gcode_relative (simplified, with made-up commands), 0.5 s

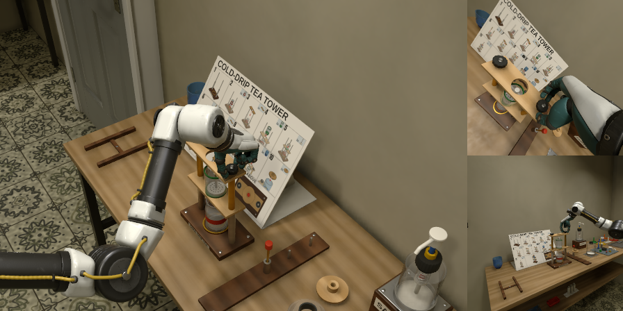R 515 -578 276, 0 0 -100, 88 -47 0, 33, tips 15 23 124, 24 71 125, 6 69 125, -10 40 66, -21 39 60. Base. Camera -386 -773 1148, 72 15 -67, 21 -98 0

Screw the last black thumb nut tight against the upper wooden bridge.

G91 G1 X0.5 Y1.4 Z0.1 A0.0 B0.0 C0.0 S33.5
M100 (middle) 0.3 1.2 0.3
